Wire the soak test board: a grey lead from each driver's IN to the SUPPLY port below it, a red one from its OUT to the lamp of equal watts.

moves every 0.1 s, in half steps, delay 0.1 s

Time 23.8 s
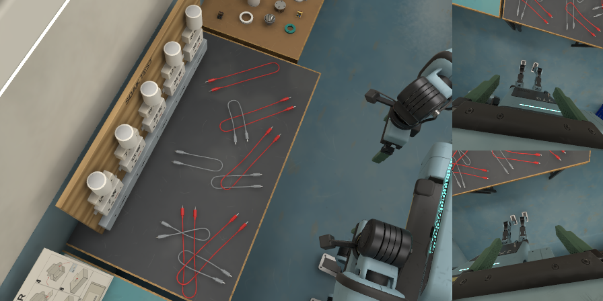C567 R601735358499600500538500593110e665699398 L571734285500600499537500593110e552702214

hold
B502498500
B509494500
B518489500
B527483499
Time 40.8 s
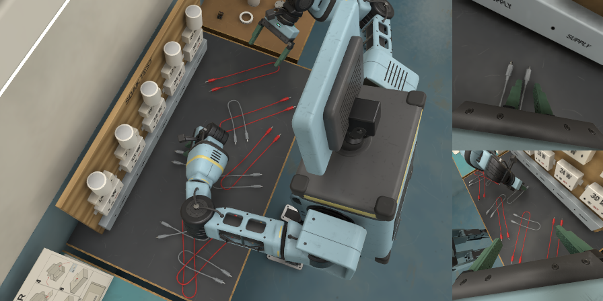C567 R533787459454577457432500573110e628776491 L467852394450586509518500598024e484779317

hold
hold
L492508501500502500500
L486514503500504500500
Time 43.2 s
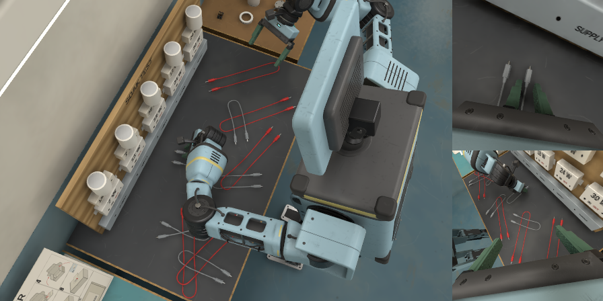C567 R533787459454577457432500573110e628776491 L465858395451586510520501598024e485782318

L518464497
L516470498500498500500
L512480498
L507492497500498500500
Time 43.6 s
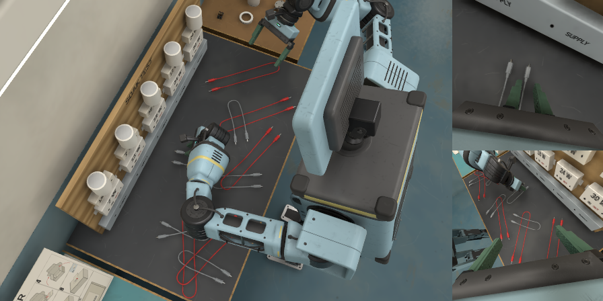C567 R533787459454577457432500573110e628776491 L468851395451587510519500598024e484779317

hold
hold
hold
L493508503
L484514504e501500508
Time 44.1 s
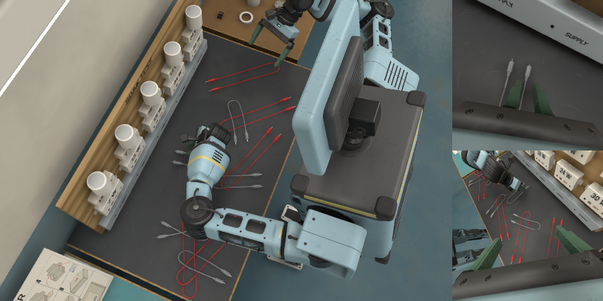C567 R533787459454577457432500573110e628776491 L469851394451586509518500598024e484778316

L484516502497502499500
L488516502
L493522503500500500500
L496526501
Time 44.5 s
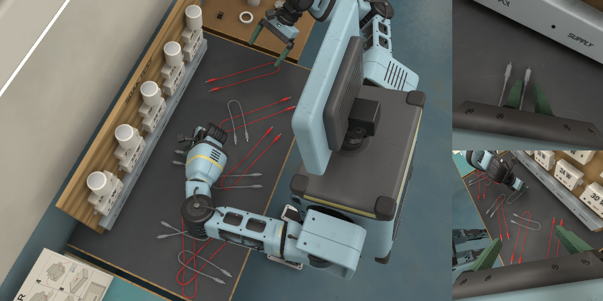C567 R533787459454577457432500573110e628776491 L466854395451587509519501598024e484779318

L498518501
hold
hold
hold
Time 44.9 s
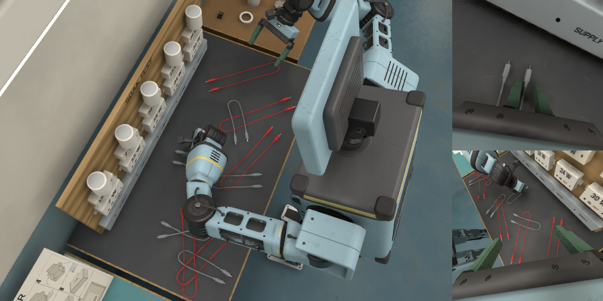C567 R533787459454577457432500573110e628776491 L465858395451587509519500598024e485782318

L499502498
L499506498
hold
hold
hold
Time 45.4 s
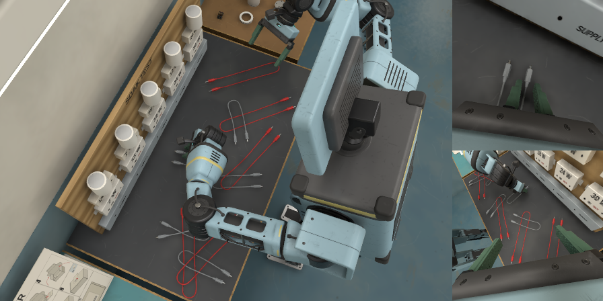C567 R533787459454577457432500573110e628776491 L465859395451587509519500598024e485782318

L501502502
L501504502
L500504500
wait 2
L500504500500500500476
L500502500
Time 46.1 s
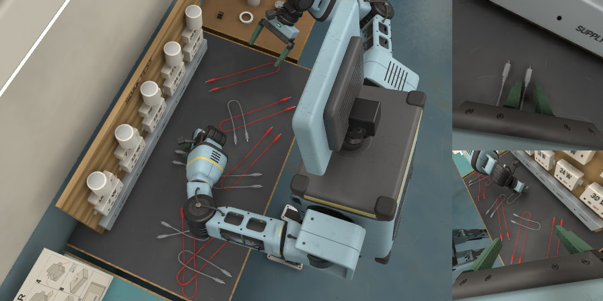C567 R533787459454577457432500573110e628776491 L465859395451587509519501598024e485782318

hold
hold
L498504501
hold
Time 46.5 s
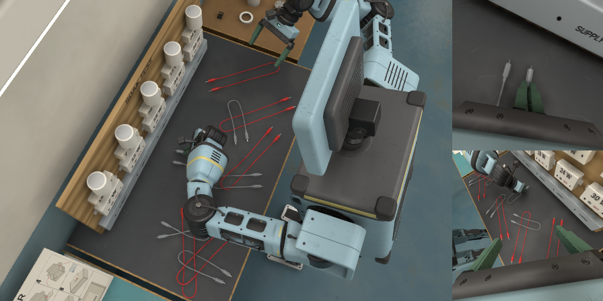C567 R533787459454577457432500573110e628776491 L465858395450586509519501598005e485782318

hold
L498504501499500498519
hold
hold
hold
